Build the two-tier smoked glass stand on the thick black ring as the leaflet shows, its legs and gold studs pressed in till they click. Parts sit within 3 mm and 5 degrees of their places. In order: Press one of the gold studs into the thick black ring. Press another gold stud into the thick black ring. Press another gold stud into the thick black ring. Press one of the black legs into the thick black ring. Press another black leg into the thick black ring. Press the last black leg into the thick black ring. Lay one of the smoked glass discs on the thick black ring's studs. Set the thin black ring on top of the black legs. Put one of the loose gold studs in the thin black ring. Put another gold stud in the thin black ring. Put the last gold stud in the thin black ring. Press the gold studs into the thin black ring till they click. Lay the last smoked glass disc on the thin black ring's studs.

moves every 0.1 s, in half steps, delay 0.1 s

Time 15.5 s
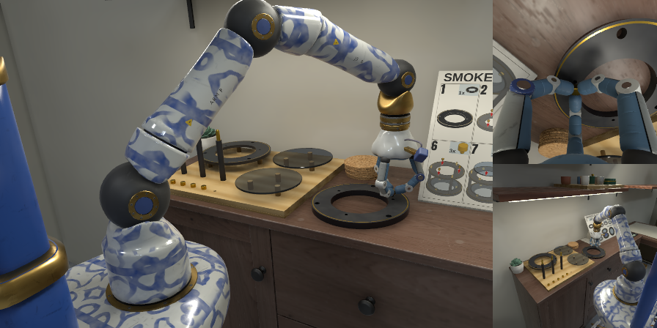C519 R575605469500600500403500524008t500490632i511507632m489507632e506511440

R500514500
R500508500t500524476i469482459
hold
hold
R500508500
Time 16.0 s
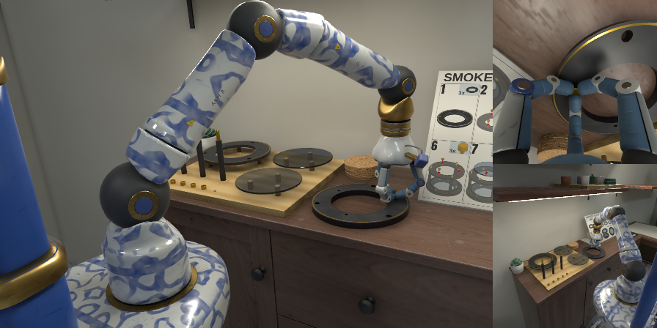C519 R576608468500600500403500524008t500489632i511507632m489507632e507512441

R500516500
R500522500
R500528500
Rt500524476i469481461m531481461
hold
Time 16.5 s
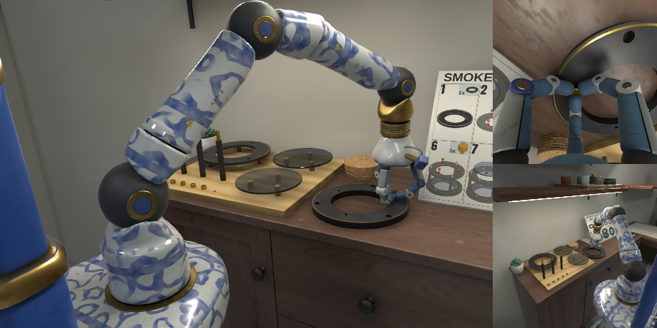C519 R576608468500600500403500524009t500490631i511507631m489507632e507512441

hold
R498510502
R498496502
R498494500
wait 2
R500498500t500514488i481489482m520488482
R500500500t500500499i499500500m501500500
Rt500499500i501500500m499500500
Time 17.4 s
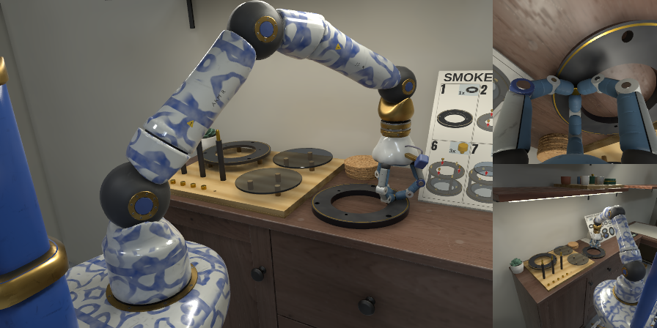C519 R576608468500600500403500524008t500489632i511507632m489507632e507512440

Rt500498500i501501500m499501500
Rt500498500i502501500m498501500
Rt500497500i502501500m498501500
Rt500492500i506504500m494503500
Rt500494500i505503500
R500488500m497502500
R500470500i501500500
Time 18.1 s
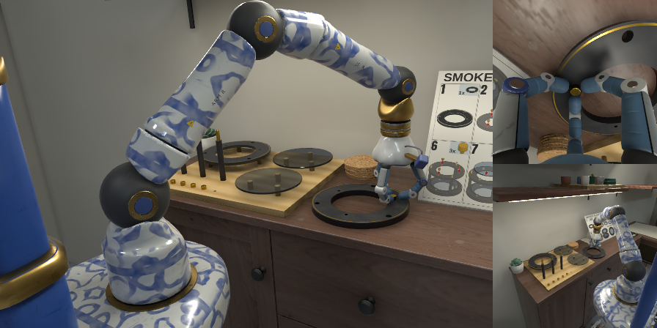C519 R576608468500600500403500524024t500480632i517510633m483510633e507512440

R487452505
R469442511
R440450520
R415470525
R400486529
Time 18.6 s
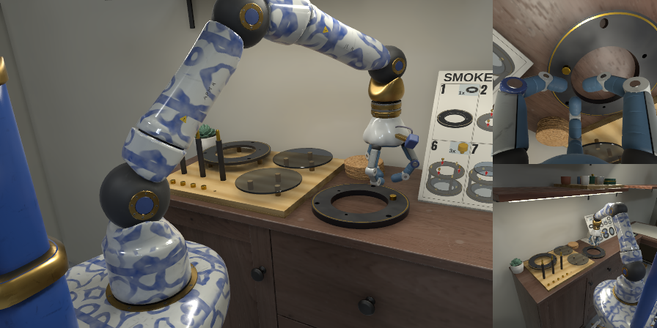C519 R569597471500600500403500524024t500480632i517510633m483510633e500506439

R398496531
R398498531
R396500531
R396500533
R398500531
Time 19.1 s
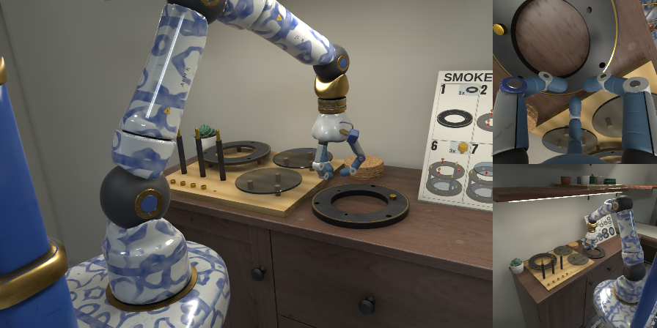C519 R540595480501600500403500524024t500480632i517510633m483510633e480494436

R398500531
R396498531
R396498531
R398500531
R400500531
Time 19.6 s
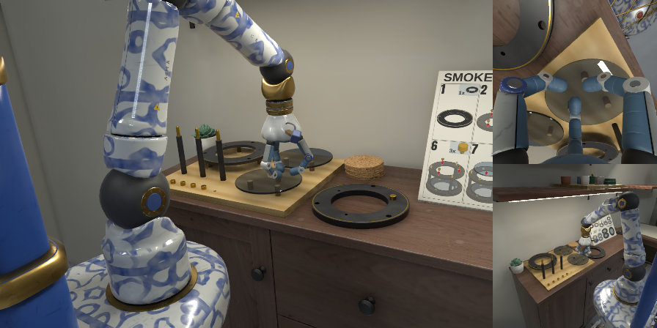C519 R513595488501600500403501524024t500480632i517510633m483510633e468490433

R398500531
R398498533
R398500533500500500500
R401500537
R403502542
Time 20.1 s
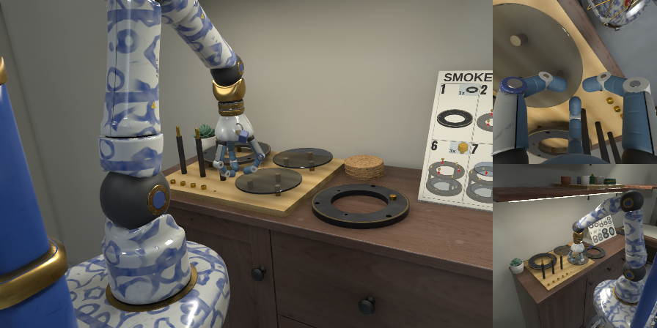C519 R488595496501600500403501524024t500480632i517510633m483510633e462489432

R415510543
R431520541
R454528531
R478532516
R493524505
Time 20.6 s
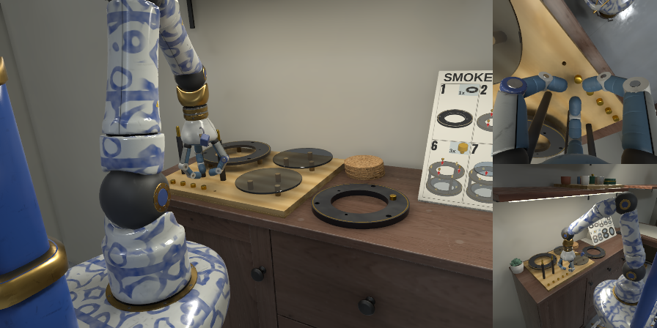C519 R468599506501600500403501524024t500480632i517510633m483511633e460491439

hold
R500502500
hold
hold
R500506498
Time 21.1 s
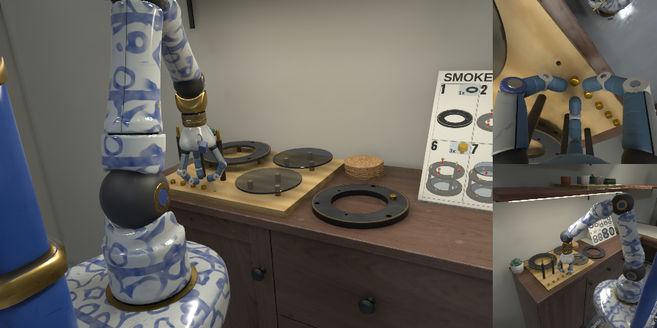C519 R467602507500600500403500524024t500480632i517510633m483511633e461491441

R500518498m501499500
R502524500
R502522502t500501500i499499500
R500514500t500505500i496497500m504497500
R500508500m504497500
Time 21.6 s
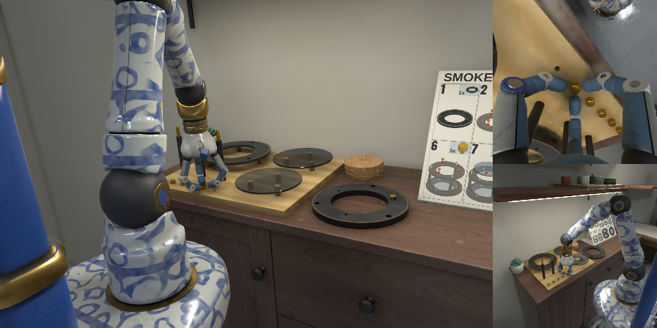C519 R467607507500600500403500524023t500481632i517510633m484510633e462492444

Ri496498500m505497500
Rt500504501i495498500m505497500
Ri495498500m505498500
Rt500504500i495498500m503499500
Rt500501498i497498497m504498497
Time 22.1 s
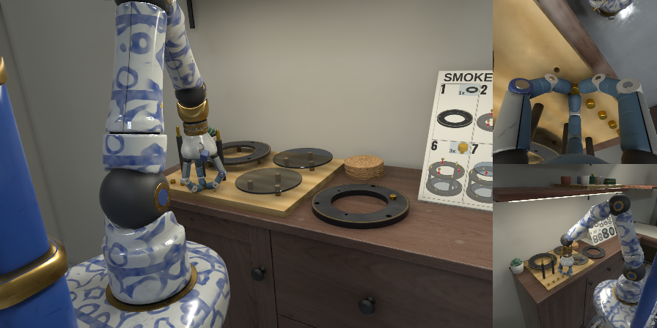C519 R467607507500600500403500524010t500487633i512507634m489506634e462493444

Rt500513490i482490484m518490483
Rt500522480i472484467m529484466
R500492498t500526475i469482458m532482458
R500478498t500525476
R502462498
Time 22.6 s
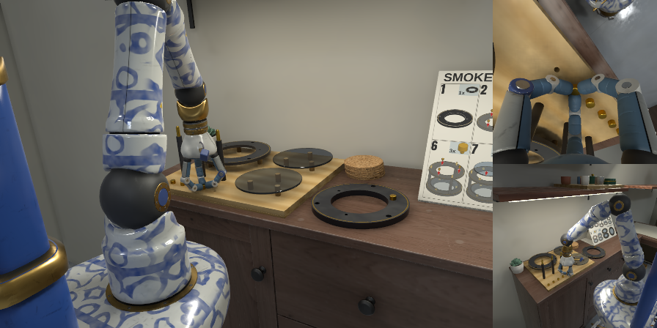C519 R467606507500600500403500524008t500488632i511506632m490506632e462493444

R507450495i468482459
R530452483
R558460464
R583476457
R595490462
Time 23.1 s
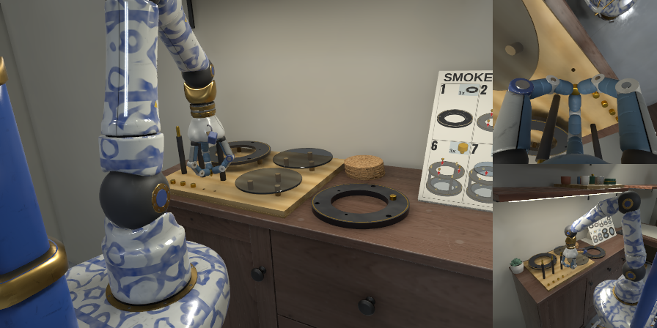C519 R476595501500600501403500524008t500489632i511507632m490506633e460489435

R602500471
R603502477
R605500481500500500500
R605500481
R605500481
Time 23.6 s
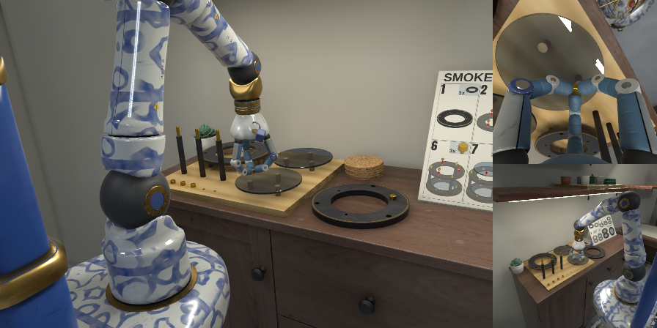C519 R505595494499600500403499524008t500489632i511507632m490506633e468491435

R603500481e536514522
R604500483
R602500483
R604502483
R603504481
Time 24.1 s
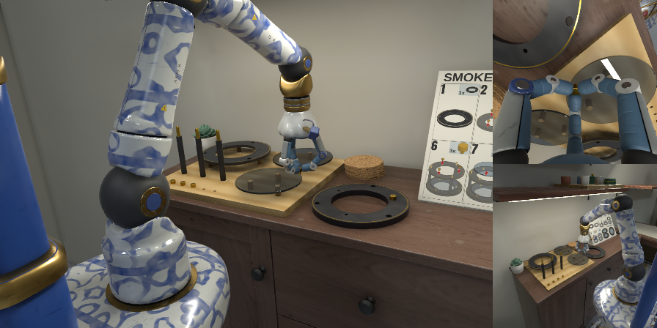C519 R533595489499600500403499524008t500489632i511507632m490506633e480495440

R590514486
R570526488
R543532493
R523532496
R506522499
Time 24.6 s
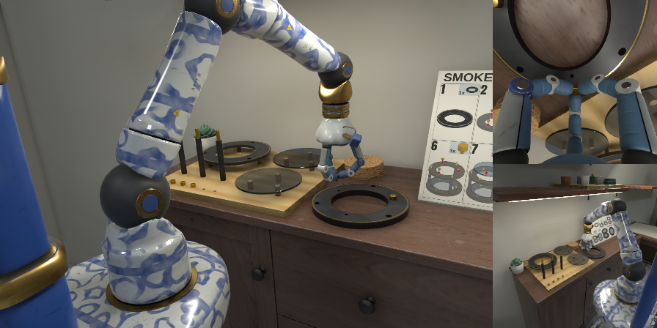C519 R549601486499600500403499524008t500489632i511507632m490506633e490501443

hold
hold
R500500500
hold
R502504502
R502512504
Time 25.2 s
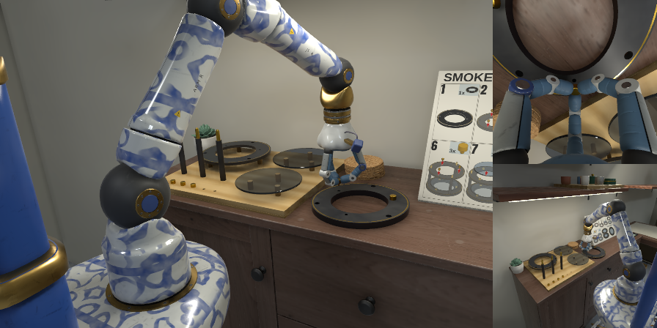C519 R549603486500600500403500524008t500489632i511507632m490506633e491502444

R502516504
R500514502
R500512500
R500514500
R500512498
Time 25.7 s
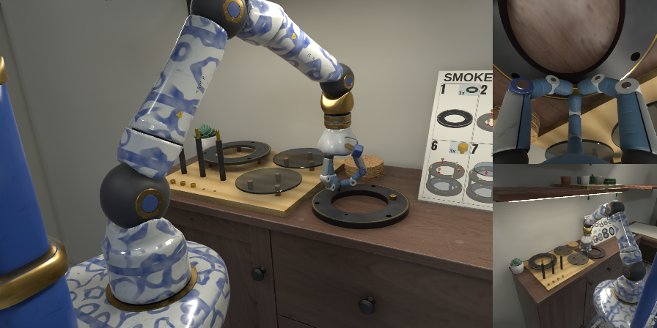C519 R549606487500600500403500524008t500489632i511507632m490506633e492503445

hold
hold
R500508500
R500516500t500524477i468482458m532482457
R500522500
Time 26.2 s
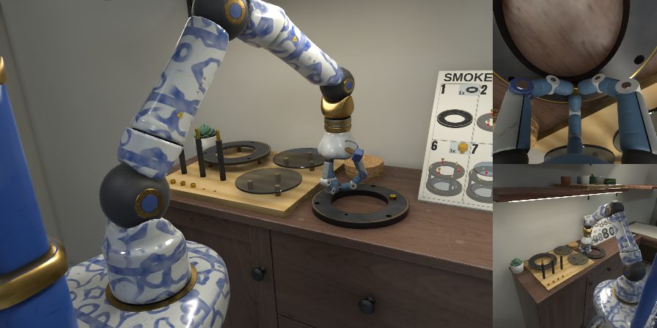C519 R550608487500600500403500524008t500489631i511507632m490506632e493504445

R500526500
R500526500
Rt500524477i468481460m532481459
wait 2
R500510500
R500498500
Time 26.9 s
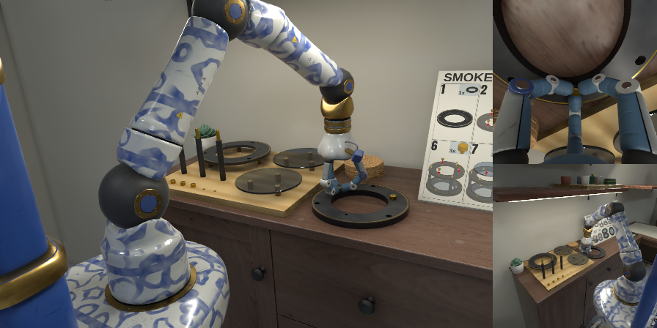C519 R549608487500600501403500524009t500489631i511507632m489506632e493504445

R500494500
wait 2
R500498500t500520482i473484470m527484470
R500500500t500508495i489493492m511493492
Rt500499500i500500501m500500501
Ri501501500m499501500
Rt500498500i502501500m498501500
R500502500t500498499i502501499m498501499
Rt500494499i504503499m495503499
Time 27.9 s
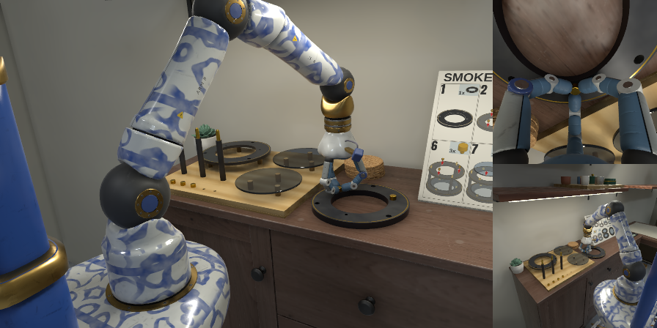C519 R549608487500600500403500524012t500487632i512507633m488507633e493504445

Rt500493500i506504499m494504499
Rt500495501i504502500m495503500
R500492500
R500476500
R494458501
